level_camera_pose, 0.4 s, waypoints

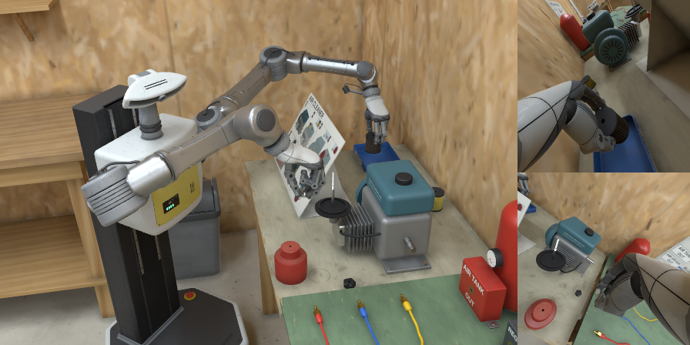R 73 717 1139, 0 100 0, 99 0 12, 7, tips 16 36 134, 26 59 136, 6 60 135, -11 46 60. L 373 920 1811, 0 100 0, -30 0 95, 49, tips 13 -16 134, 25 -82 135, 7 -81 135, -11 -47 60. Base. Camera 1045, -3 50 87, 100 5 0
R518679535500600500599500512007t500500500i500500500m500500500r500500500 L593730703500600500470500595049t500500500i500500500m500500500r500500500 B500500500

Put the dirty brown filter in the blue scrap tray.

R518679535500600500599500512000t496511497i499494498m500495498 L593744703500600500470500595034t501481497i499510498m500508498r500501501
